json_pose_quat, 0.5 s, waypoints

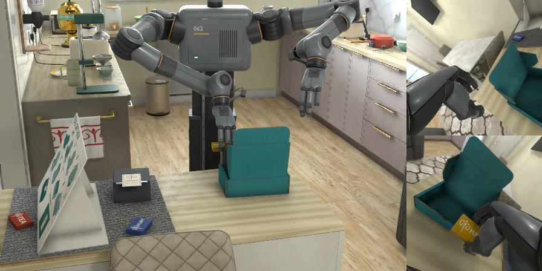R 431 28 1015, -7 -2 -100, 99 12 -8, 47, tips 17 15 124, 26 79 125, 6 78 125, -15 77 121. L 549 273 1176, 1 0 -100, -95 31 -1, 44, tips 17 -17 124, 26 -77 124, 6 -77 125, -13 -40 67. Base. Camera 2188 -117 1686, -94 3 -34, 3 100 0
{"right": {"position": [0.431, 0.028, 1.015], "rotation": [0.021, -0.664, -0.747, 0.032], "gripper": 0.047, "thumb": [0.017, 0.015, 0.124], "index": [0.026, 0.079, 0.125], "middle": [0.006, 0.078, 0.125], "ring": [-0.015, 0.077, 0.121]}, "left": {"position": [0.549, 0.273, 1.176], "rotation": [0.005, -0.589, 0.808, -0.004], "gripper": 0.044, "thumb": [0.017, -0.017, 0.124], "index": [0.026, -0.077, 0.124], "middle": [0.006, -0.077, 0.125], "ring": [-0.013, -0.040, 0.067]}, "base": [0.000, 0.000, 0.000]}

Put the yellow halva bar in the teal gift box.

{"right": {"position": [0.468, 0.148, 1.002], "rotation": [0.022, -0.664, -0.747, 0.031], "gripper": 0.033, "thumb": [0.017, 0.024, 0.123], "index": [0.026, 0.073, 0.124], "middle": [0.006, 0.073, 0.124], "ring": [-0.015, 0.075, 0.120]}, "left": {"position": [0.549, 0.272, 1.176], "rotation": [0.006, -0.589, 0.808, -0.004], "thumb": [0.017, -0.016, 0.124]}}
